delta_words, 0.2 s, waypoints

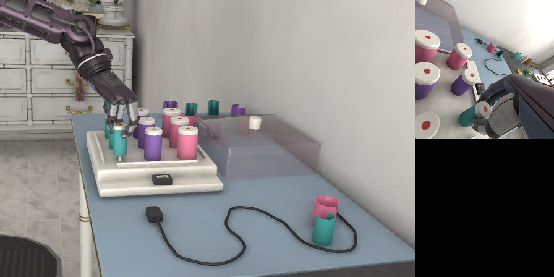R -151 315 1026, 0 100 0, 87 0 -49, 20, tips 12 22 104, 20 55 105, 5 53 106, -8 35 47, -18 35 43. Base. Camera 418, 2 30 95, 100 -7 0

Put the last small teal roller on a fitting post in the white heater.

R down 10 tipaway 0 close 15t501518494i499492498m500492497r500499501l500500500 B500500500
